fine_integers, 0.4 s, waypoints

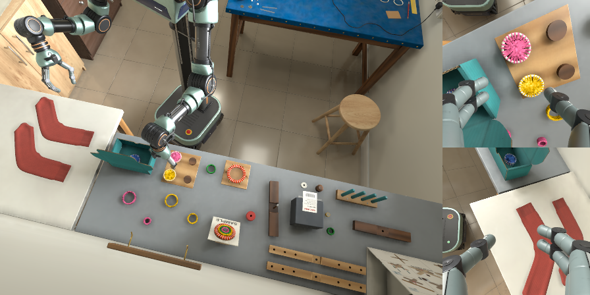R 544 -161 205, 28 50 -82, 95 -5 30, 59, tips 0 -39 146, 12 38 147, -12 38 147. L 543 363 82, 5 2 -100, 7 100 2, 79, tips 0 49 145, 12 -48 146, -12 -48 147. Base. Camera 726 744 1131, -33 -19 -92, -57 82 3
54394,-16136,20491,-19934,-20525,-8683,5924,0,-3850,14559,1152,3784,14656,-1151,3784,14656,54274,36276,8192,1017,30908,296,7930,0,4878,14534,1152,-4756,14646,-1151,-4768,14682,0,0,0

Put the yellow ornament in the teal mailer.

54499,-16189,20419,-19936,-20522,-8677,5959,0,-3882,14563,1152,3822,14659,-1151,3822,14659,57078,39379,5987,4670,31023,73,7976,0,4950,14530,1152,-4781,14623,-1151,-4756,14656,1,3,1
